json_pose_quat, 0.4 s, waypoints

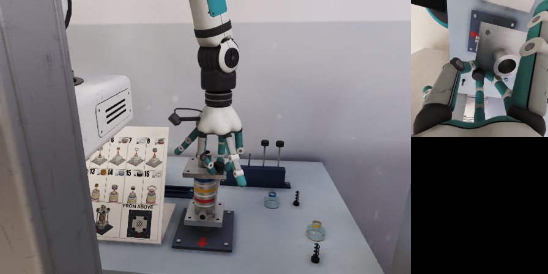R 342 -240 209, 0 0 -100, 73 -69 0, 22, tips 0 -19 147, 111 -36 131, 11 15 147, -12 17 147, -111 -36 131. Base. Camera -326 -287 520, 94 11 -34, 11 -99 -1
{"arm": {"position": [0.342, -0.240, 0.209], "rotation": [0.000, -0.918, -0.396, 0.000], "gripper": 0.022, "thumb": [0.000, -0.019, 0.147], "index": [0.111, -0.036, 0.131], "middle": [0.011, 0.015, 0.147], "ring": [-0.012, 0.017, 0.147], "little": [-0.111, -0.036, 0.131]}, "base": [0.000, 0.000, 0.000]}

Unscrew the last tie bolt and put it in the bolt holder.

{"arm": {"position": [0.342, -0.239, 0.221], "gripper": 0.005, "thumb": [0.000, -0.004, 0.138], "index": [0.104, -0.034, 0.137], "middle": [0.004, 0.005, 0.140], "ring": [-0.004, 0.006, 0.140], "little": [-0.104, -0.033, 0.137]}}
